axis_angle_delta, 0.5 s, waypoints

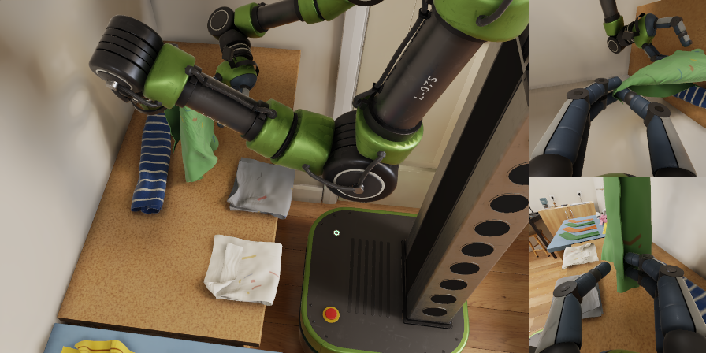R 454 -28 890, 27 94 -21, 96 -28 0, 19, tips 0 -18 146, 12 18 147, -12 18 147. L 497 30 1090, 5 -88 -47, 2 47 -88, 0, tips 0 5 145, 12 -4 147, -12 -5 147. Base. Camera 229 659 1697, 10 -56 -82, -99 -14 -3

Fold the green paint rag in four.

right position: 0.6 -0.2 -0.1; rotation: 0.03 -0.34 0.94 0.8; gripper: 0.0; thumb: 0.0 1.1 0.0; index: 0.0 -1.1 0.0; middle: 0.0 -1.1 0.0
left position: 0.0 0.0 0.0; thumb: 0.0 -2.1 -1.2; index: 0.0 1.7 -0.9; middle: 0.0 1.8 -0.9
base: 0.1 0.0 0.0
